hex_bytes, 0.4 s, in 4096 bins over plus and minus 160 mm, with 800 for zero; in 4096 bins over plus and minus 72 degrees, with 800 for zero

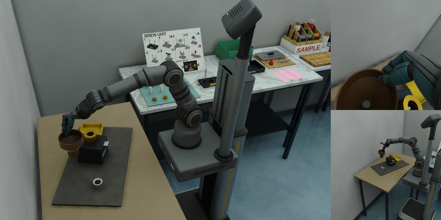R -385 839 979, -29 89 -36, -73 4 68, 0, tips 12 33 105, 17 43 105, 1 43 105. Base. Camera 1063, 2 59 81, 100 -3 0

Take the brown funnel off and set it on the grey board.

76278DB917E57FF855FFF800800800800800800800800800800800800
